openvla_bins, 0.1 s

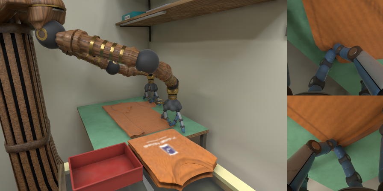R 195 192 1244, 3 96 28, 89 -15 43, 0, tips 0 -9 180, 126 0 173, 0 10 180, -120 0 175. L 73 54 1729, 3 96 28, -81 18 -55, 0, tips 0 8 181, 123 0 174, 0 -10 181, -123 0 175. Base. Camera 1377, -3 -96 -28

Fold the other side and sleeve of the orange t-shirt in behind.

127 126 128 128 128 128 0 128 128 128 128 128 128 128 128 128 128 128 128 126 125 126 128 128 128 0 128 128 128 127 128 129 128 128 128 128 128 128 128 128 128
